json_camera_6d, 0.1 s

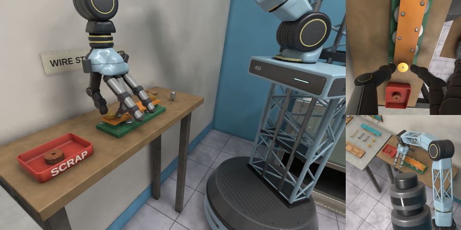R -185 -17 555, -1 91 42, 90 19 -40, 36, tips 0 -31 176, 30 124 157, 0 28 178, -30 125 157. Camera 307, 4 -90 -43
{"arm": {"position": [-0.185, -0.017, 0.555], "rotation": [0.438, -0.375, 0.817, 0.899, 0.189, -0.395], "gripper": 0.036, "thumb": [0.000, -0.031, 0.176], "index": [0.030, 0.124, 0.157], "middle": [0.000, 0.028, 0.178], "ring": [-0.030, 0.125, 0.157]}}

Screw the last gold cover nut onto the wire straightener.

{"arm": {"position": [-0.184, -0.015, 0.556], "rotation": [0.014, -0.435, 0.900, 1.000, 0.009, -0.011], "gripper": 0.036, "thumb": [0.000, -0.032, 0.176], "index": [0.030, 0.124, 0.158], "middle": [0.000, 0.028, 0.178], "ring": [-0.030, 0.124, 0.157]}}
